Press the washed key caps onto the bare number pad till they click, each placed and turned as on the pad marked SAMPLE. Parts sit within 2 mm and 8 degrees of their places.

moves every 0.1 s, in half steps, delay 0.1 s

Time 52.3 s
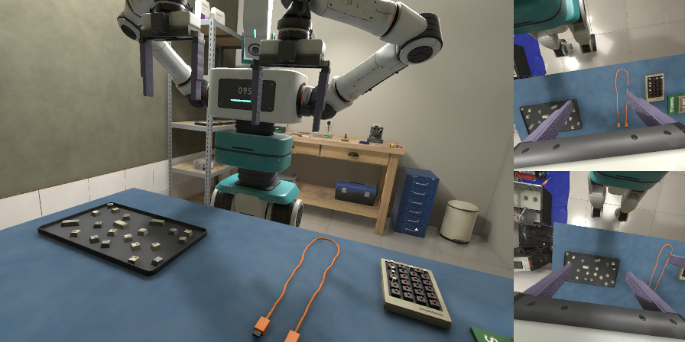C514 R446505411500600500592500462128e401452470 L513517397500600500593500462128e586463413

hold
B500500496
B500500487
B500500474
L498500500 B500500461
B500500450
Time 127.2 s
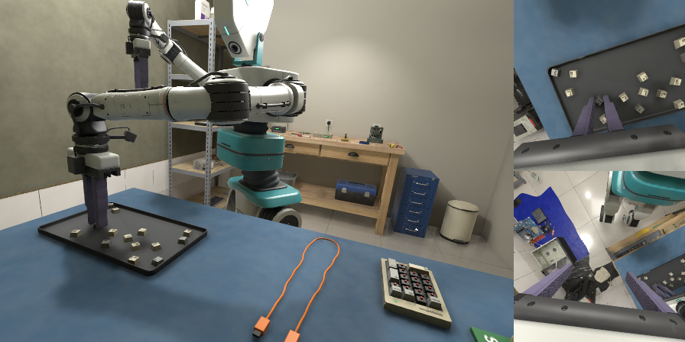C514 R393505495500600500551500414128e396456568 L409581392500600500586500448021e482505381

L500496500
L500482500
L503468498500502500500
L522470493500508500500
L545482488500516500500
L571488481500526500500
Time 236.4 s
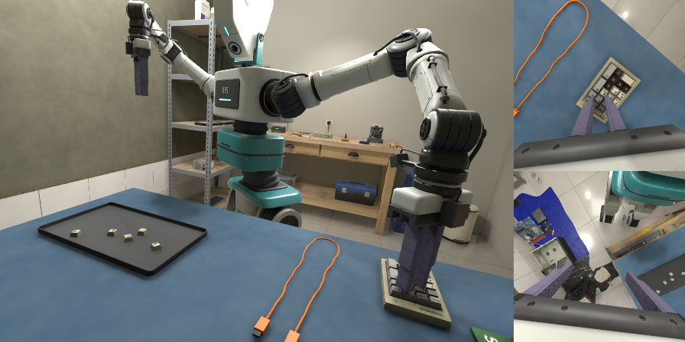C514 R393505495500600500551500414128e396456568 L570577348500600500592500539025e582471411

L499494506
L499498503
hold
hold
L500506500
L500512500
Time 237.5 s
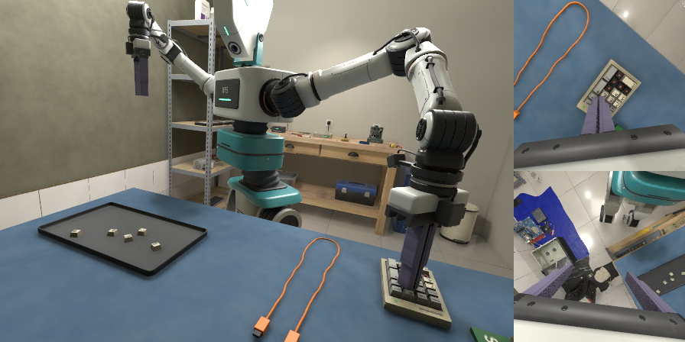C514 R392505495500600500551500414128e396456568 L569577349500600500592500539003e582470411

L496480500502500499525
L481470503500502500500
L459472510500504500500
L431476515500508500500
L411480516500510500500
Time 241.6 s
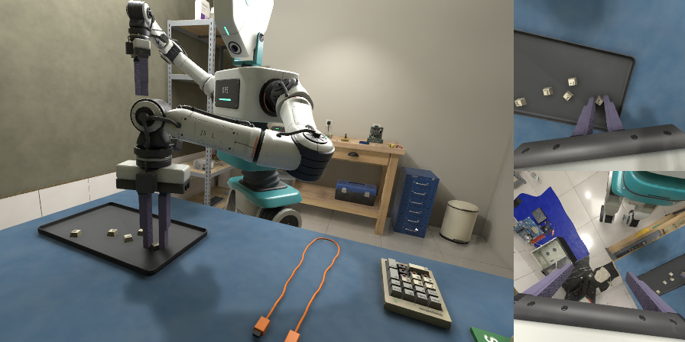C514 R393505495500600500551500414128e396456568 L450581373500600500600500497021e524527376

L503470501
L521472499500512500500
L544480495502528499500
L572484490502546499500
L593484486500562500500
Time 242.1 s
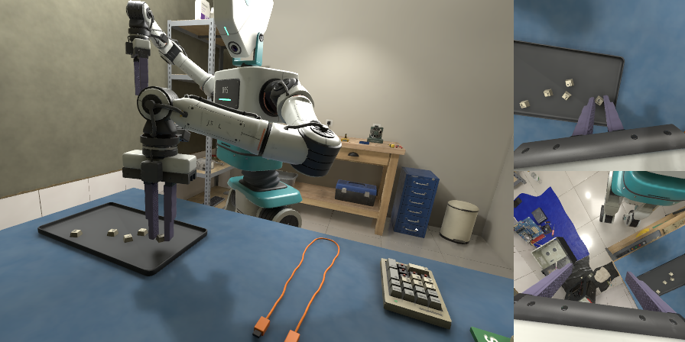C514 R392505495500600500551500414128e396456568 L454576373500600500599500487021e528524375

L607486486500572500500
L615488487502576499500
L616490486502578499500
L616492486502578499500e588354553
L616492486500578500500e571368567
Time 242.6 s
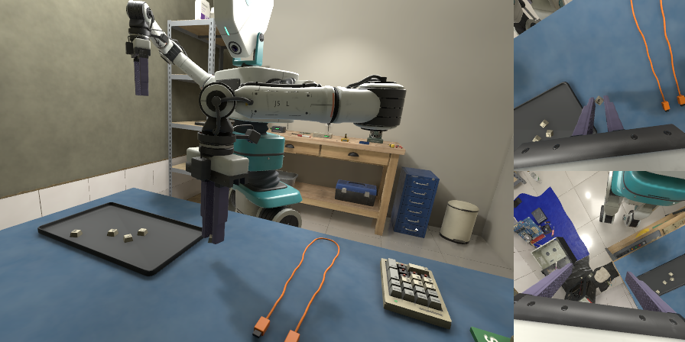C514 R393505495500600500551500414128e396456568 L483572369500600500570500428021e557497380

L617494483500576500500
L618496484500578500500
L618498484499578498500
L616498486499578498500
L616498486501580497500
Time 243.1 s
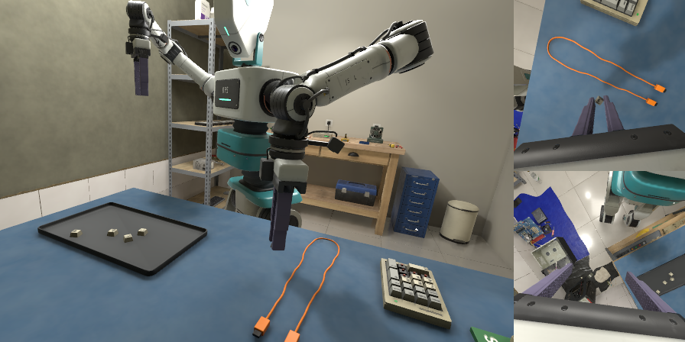C514 R393505495500600500551500414128e396456568 L515571365499600500504500400021e573470400

L618500484499580498500
L617502483500578500500
L618504484500578500500
L616506486499578498500
L607506486499568498500
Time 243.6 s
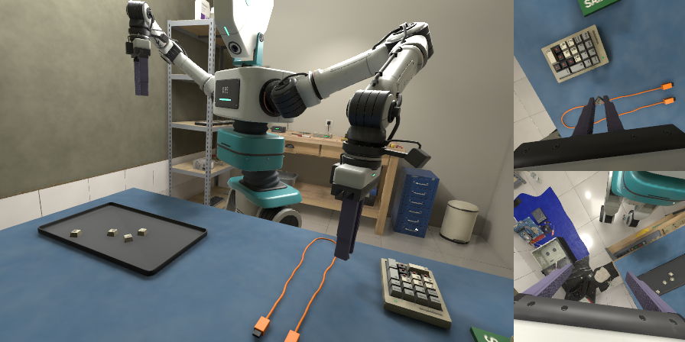C514 R393505495500600500551500414128e396456568 L547571361499600500436500423021e583467416

L597508488501556497500
L576508490501540497500
L555508494499526498500
L533504496
L517502497
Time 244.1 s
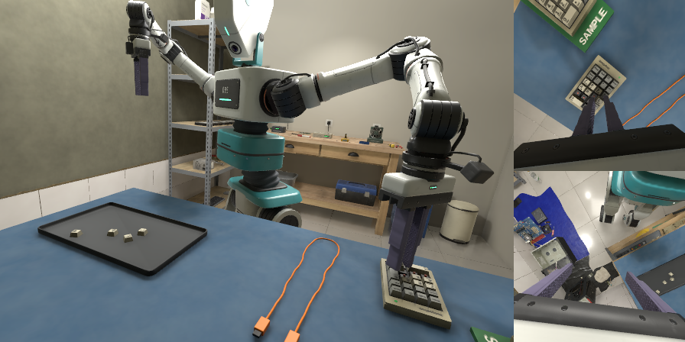C514 R393505495500600500551500414128e396456568 L570574358500600501408500460021e588472422

L506502498
hold
hold
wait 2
L500508500
L502514499500502500500
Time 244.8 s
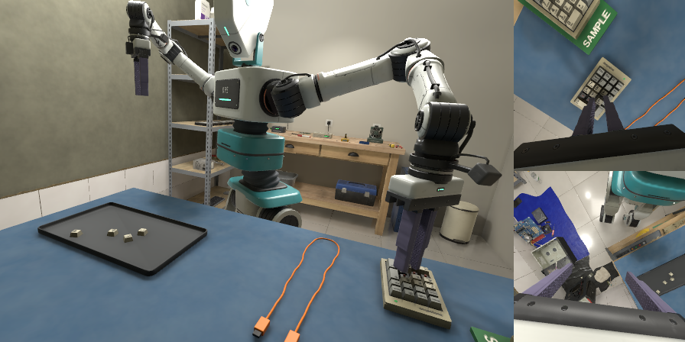C514 R393505495500600500551500414128e396456568 L573574358500600500408500461021e589472423

L502514499
L500508500500500500510
L500504500500500500505
hold
hold
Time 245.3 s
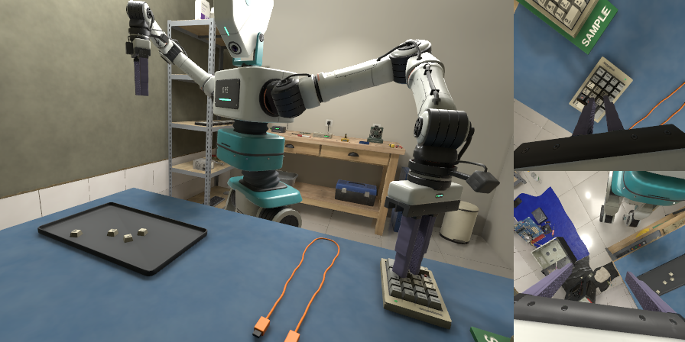C514 R393505495500600500551500414128e396456568 L573577358500600500408500462021e589473422

hold
hold
hold
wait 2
L500496500
L500492500500500500480
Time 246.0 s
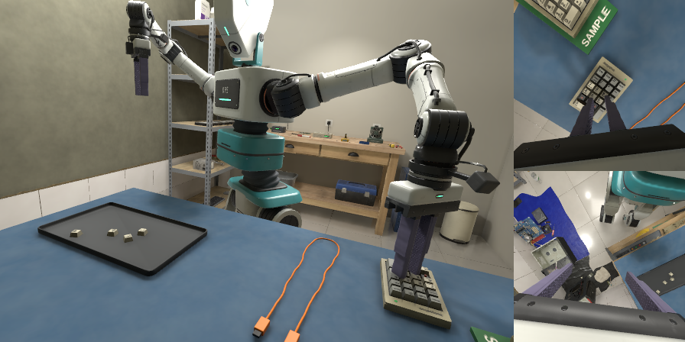C514 R393505495500600500551500414128e396456568 L573577358500600500408500462026e589473422

hold
L500498500
hold
hold
hold
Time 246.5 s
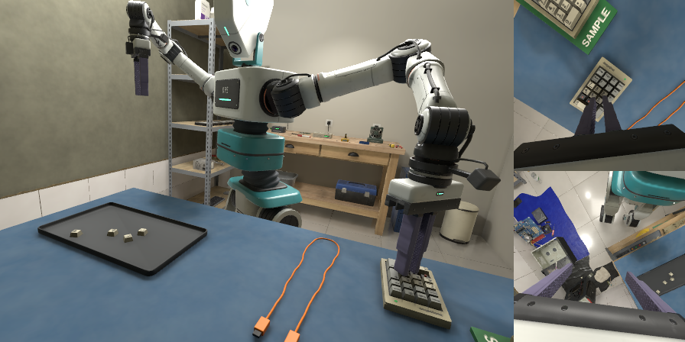C514 R393505495500600500551500414128e396456568 L573576358500600500408500462005e589473422

hold
L500506500
L500512500
L500516500
L500514500
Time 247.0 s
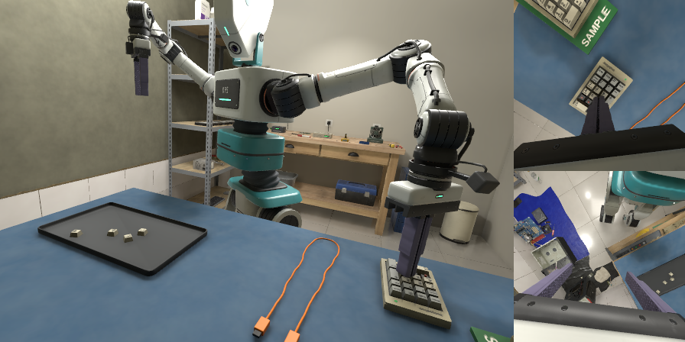C514 R393505495500600500551500414128e396456568 L573577358500600500408500462002e589473422

L500516500
hold
hold
L500496500
L497478502500500500526
L479470504500502500500
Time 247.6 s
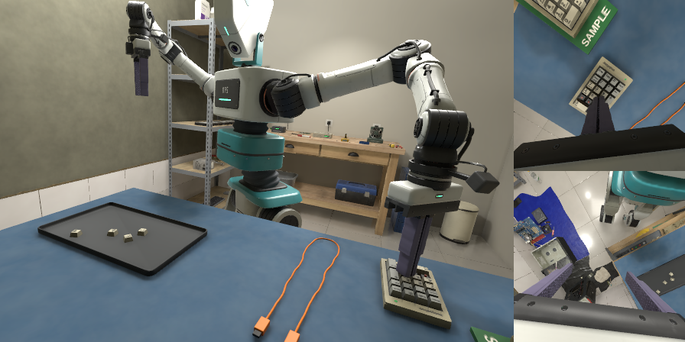C514 R393505495500600500551500414128e396456568 L573576358500600500408500462002e589473422

L455472507500504500500
L425478512500508500500
L404482516500512500500
L389484518500514500500
L381486518500514500500
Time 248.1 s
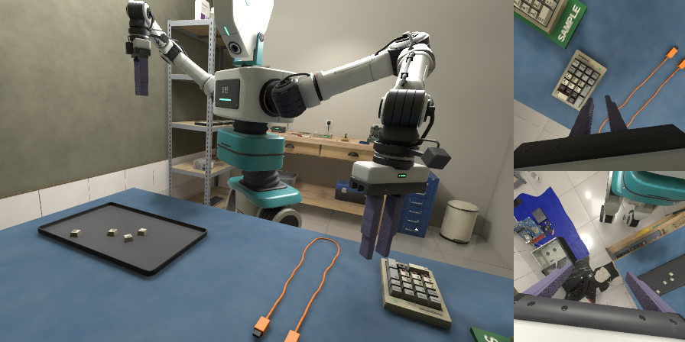C514 R393505495500600500551500414128e396456568 L555569361500600500405500468028e587469421

L379490518501514502500
L379492518501514502500
L378494520501516502500
L378498520501516502500
L378500520501514502500
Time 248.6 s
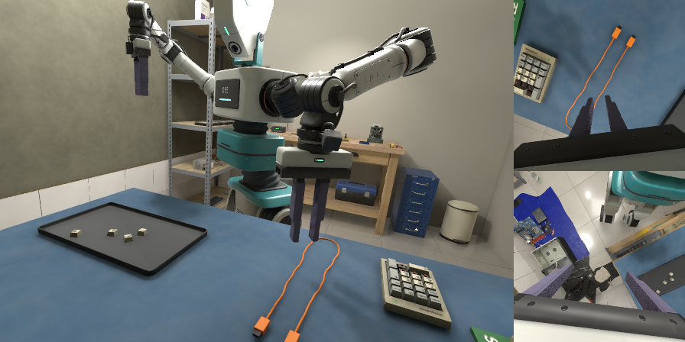C514 R393505495500600500551500414128e396456568 L521567366500600500402500482028e580471407

L379500518501514502500
L379502518500514500500
L377504519500514500500
L377504519499514503500
L380506519499514503500
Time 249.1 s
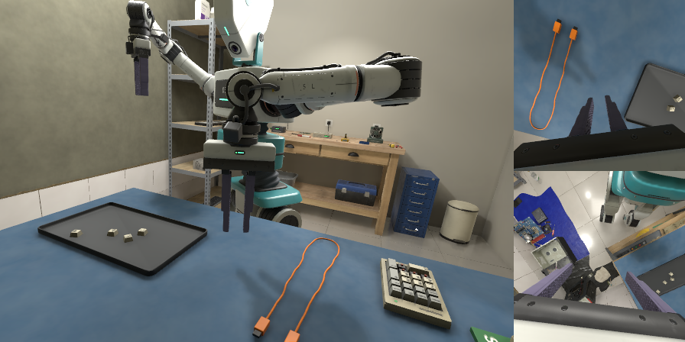C514 R393505495500600500551500414128e396456568 L488567371501600500400501495028e564489385

L378510520500514500500e385606452
L377512519500516500500e371592468
L375512520498516501500e371574482
L381518521498514501500
L389522518498512501500
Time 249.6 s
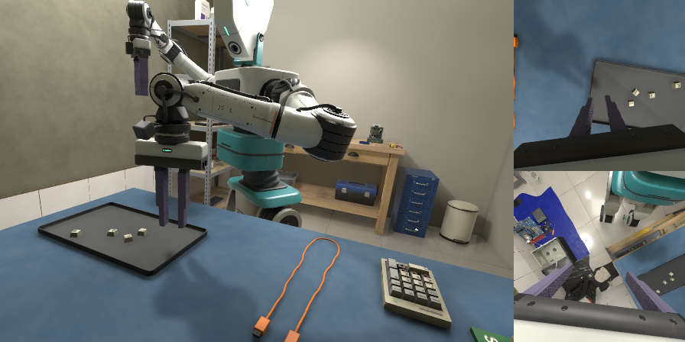C514 R393505495500600500551500414128e396456568 L455570376501600500400501509028e531516373

L401524515499512503500
L423524513499508503500
L446522508499504503500
L467516504
L483510503
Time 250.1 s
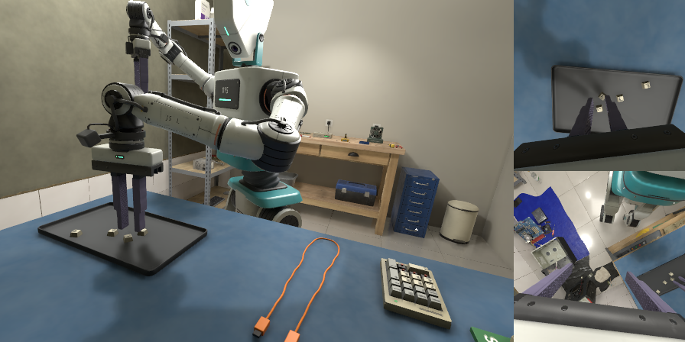C514 R393505495500600500551500414128e396456568 L433576380500600500401500516028e507524376

hold
L500502500
hold
hold
hold
L499510498
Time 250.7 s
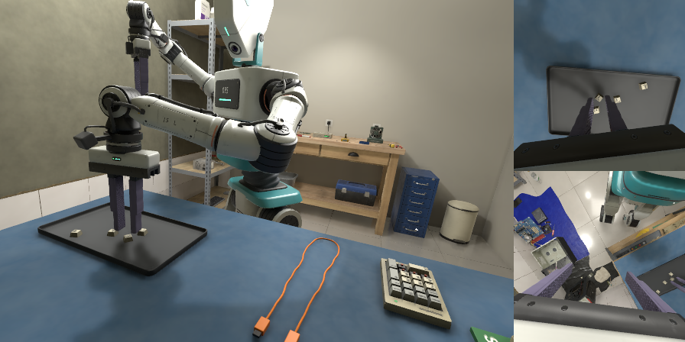C514 R393505495500600500551500414128e396456568 L432577380500600500401500516028e506525376

L501520497
L501522497
L501516497
L500510500
L500504500500500500472
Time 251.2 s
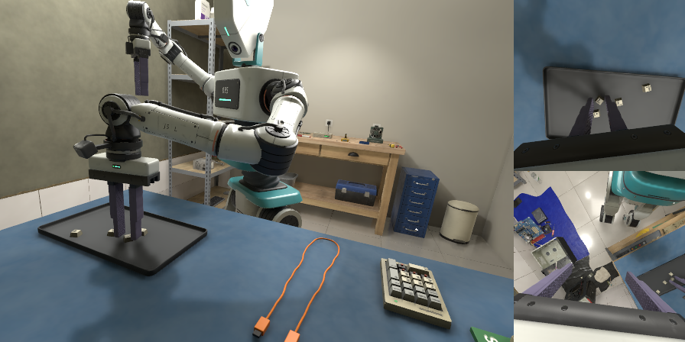C514 R393505495500600500551500414128e396456568 L432581379500600500401500516028e506526377

hold
L498500501
hold
hold
hold
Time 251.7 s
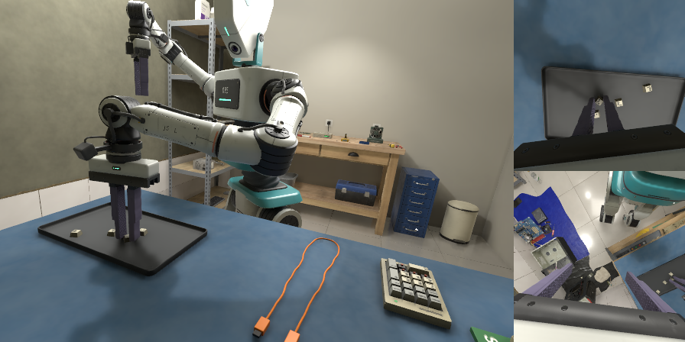C514 R393505495500600500551500414128e396456568 L432581379500600500401500516021e506526377

L500498500
L500482500
L504468500
L524470497499498498500
L548480493501496497500
L574486489502492499500
